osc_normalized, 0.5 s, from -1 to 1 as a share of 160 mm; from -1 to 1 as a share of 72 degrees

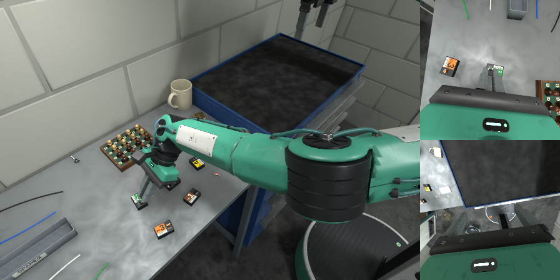R 569 108 1242, 0 0 -100, 0 -100 0, 110. L 634 698 940, 5 56 -82, 99 -10 0, 10. Camera 260 849 1545, 47 -51 -72, -72 -70 3

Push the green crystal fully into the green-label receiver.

[-0.002, 0.000, 0.001, 0.000, 0.000, 0.000, -1.00, 0.000, 0.001, -0.009, 0.000, 0.000, 0.000, 0.83]
